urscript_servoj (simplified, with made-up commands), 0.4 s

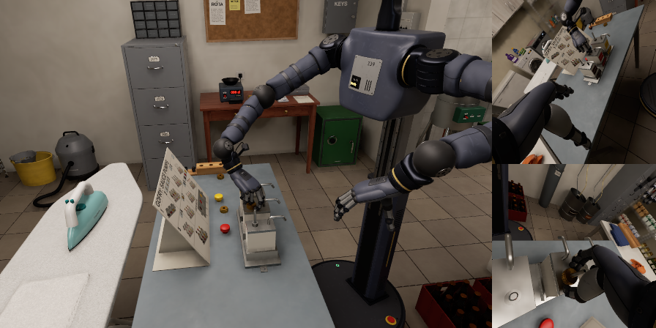R joints 60 14 -84 49 108 -69 -95, 531 -33 149, 0 0 -100, -48 88 0, 39, tips 15 20 124, 24 74 126, 6 74 125, -10 40 66, -21 39 60. L joints 74 91 -91 109 113 -46 -51, 420 382 326, 0 0 -100, -57 82 0, 96, tips 15 12 123, 21 -106 124, 4 -106 125, -13 -107 122, -28 -104 102. Torso joints 934. Base. Camera 934 838 807, -36 -81 -46, -91 41 -2
right: servoj([1.0512, 0.2377, -1.4639, 0.8633, 1.8806, -1.2034, -1.6511])
right: rq_move(151)
right: set_thumb([0.015, 0.020, 0.124])
right: set_index([0.024, 0.074, 0.126])
right: set_middle([0.006, 0.074, 0.125])
right: set_ring([-0.010, 0.040, 0.066])
right: set_little([-0.021, 0.039, 0.060])
left: servoj([1.2888, 1.5844, -1.5843, 1.9098, 1.9808, -0.8093, -0.8862])
left: rq_move(0)
left: set_thumb([0.015, 0.012, 0.123])
left: set_index([0.021, -0.106, 0.124])
left: set_middle([0.004, -0.106, 0.125])
left: set_ring([-0.013, -0.107, 0.122])
left: set_little([-0.028, -0.104, 0.102])
set_torso([0.934])
set_base([0.000, 0.000, 0.0000])

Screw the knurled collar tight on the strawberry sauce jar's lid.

right: servoj([1.0530, 0.2360, -1.4664, 0.8624, 1.8779, -1.2009, -1.6459])
right: rq_move(157)
right: set_thumb([0.015, 0.022, 0.124])
right: set_index([0.024, 0.071, 0.126])
right: set_middle([0.006, 0.072, 0.125])
left: servoj([1.2882, 1.5840, -1.5849, 1.9065, 1.9847, -0.8096, -0.8907])
set_base([0.000, 0.000, -0.0001])
